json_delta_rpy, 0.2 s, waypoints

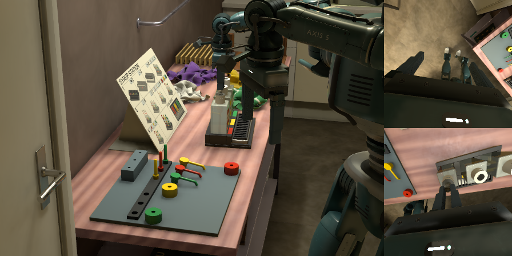R 172 -661 208, 0 0 -100, -48 -88 0, 13. L 436 202 438, 0 0 -100, 0 -100 0, 110. Base. Camera 909 1178 884, -30 -87 -39, -95 33 0

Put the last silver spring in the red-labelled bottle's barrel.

{"right": {"position": {"x": -0.1, "y": -0.2, "z": -2.3}, "rotation": {"roll": 0.0, "pitch": -0.1, "yaw": 0.0}, "grip": 0.06}, "left": {"position": {"x": 0.0, "y": 0.0, "z": -0.1}}}
